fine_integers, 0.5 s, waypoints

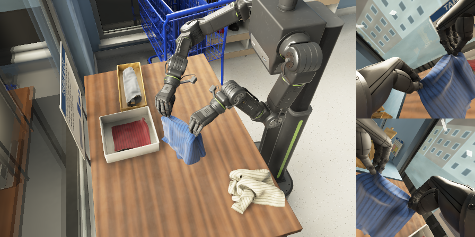R 547 158 1077, 14 37 -92, 61 70 38, 0, tips 14 27 104, 18 37 104, 6 38 105, -10 38 102, -23 40 92. L 469 252 1077, 39 3 -92, -84 -39 -37, 0, tips 13 -30 105, 17 -41 105, 4 -40 105, -11 -38 102, -24 -51 91. Base. Camera 633 936 1906, -11 -67 -74, -98 20 -3
54686,15832,107745,10328,28903,6365,0,1415,2744,10391,1763,3722,10379,605,3773,10510,-1046,3769,10166,-2321,3979,9179,46940,25171,107723,-23916,15667,-4648,0,1282,-2971,10510,1723,-4147,10521,383,-4048,10541,-1056,-3796,10212,-2357,-5063,9119,0,0,0

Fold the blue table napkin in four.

54719,15806,107739,10325,28902,6359,0,1525,4615,9684,1584,2706,9867,461,3188,10156,-1050,3777,10172,-2309,4053,9177,46934,25186,107739,-23915,15670,-4646,0,1558,-5396,9511,1577,-2611,9822,394,-3384,10197,-1060,-3843,10213,-2320,-5068,9115,14,-2,4
